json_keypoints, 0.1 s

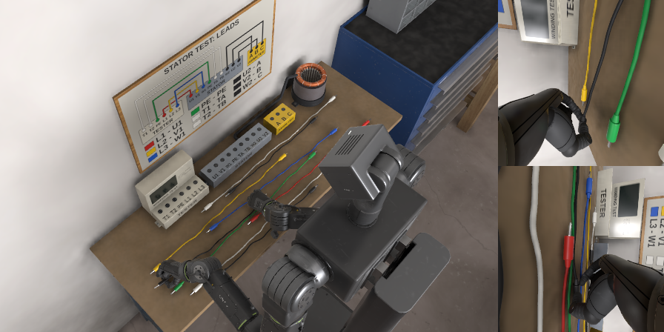R 428 -90 858, 30 -62 -73, 90 44 0, 7, tips 15 24 91, 15 50 92, 6 37 54, -8 34 48, -18 35 43. L 438 347 878, 10 68 -73, -99 14 0, 2, tips 15 -29 90, 16 -48 92, 5 -39 53, -9 -37 47, -18 -35 43. Base. Camera -103 523 2383, 37 -38 -85, -72 -70 1
{"right": {"points": [392.0, -16.1, 945.3, 416.2, -96.0, 858.1, 440.1, -84.3, 858.1], "thumb": [14.6, 24.5, 91.1], "index": [15.2, 50.2, 92.5], "middle": [5.8, 37.1, 53.5], "ring": [-8.1, 34.5, 47.5], "little": [-18.4, 35.1, 42.8]}, "left": {"points": [426.2, 265.7, 965.1, 426.8, 349.0, 878.0, 448.9, 345.9, 878.1], "thumb": [15.2, -28.6, 90.4], "index": [15.9, -48.5, 91.8], "middle": [5.2, -38.5, 52.6], "ring": [-8.7, -36.7, 47.0], "little": [-18.2, -35.4, 42.8]}, "base": [0.0, 0.0, 0.000]}

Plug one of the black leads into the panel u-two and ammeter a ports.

{"right": {"points": [392.0, -16.0, 945.3, 413.8, -97.0, 858.1, 442.4, -83.1, 858.2], "thumb": [14.6, 21.5, 91.2], "index": [14.4, 56.4, 91.5], "middle": [5.8, 37.1, 58.5], "ring": [-8.1, 33.5, 52.5], "little": [-18.4, 33.1, 46.8]}, "left": {"points": [426.0, 265.7, 965.2, 427.8, 348.8, 878.1, 447.6, 346.0, 878.1], "thumb": [17.2, -47.6, 78.4], "index": [18.9, -31.5, 79.8], "middle": [5.2, -38.5, 52.7], "ring": [-9.0, -36.2, 46.4], "little": [-17.8, -35.3, 43.0]}}
